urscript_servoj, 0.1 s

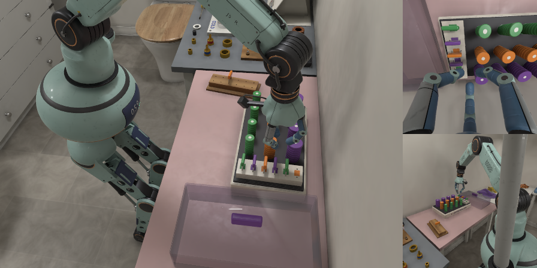R joints 23 38 77 7 57 -82, 547 -219 157, 4 3 -100, 56 83 5, 26, tips 0 -21 147, 18 10 147, -18 10 146. Torso joints 278. Base. Camera 499 -810 814, -17 65 -74, 98 18 -7
servoj([0.3959, 0.6655, 1.3414, 0.1186, 0.9871, -1.4331])
rq_move(208)
set_thumb([0.000, -0.021, 0.147])
set_index([0.018, 0.010, 0.147])
set_middle([-0.018, 0.010, 0.146])
set_torso([0.278])
set_base([0.000, 0.000, 0.0000])

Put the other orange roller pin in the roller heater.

servoj([0.3289, 0.5738, 1.5112, 0.1066, 0.9103, -1.3592])
set_thumb([0.000, -0.020, 0.146])
set_index([0.019, 0.011, 0.147])
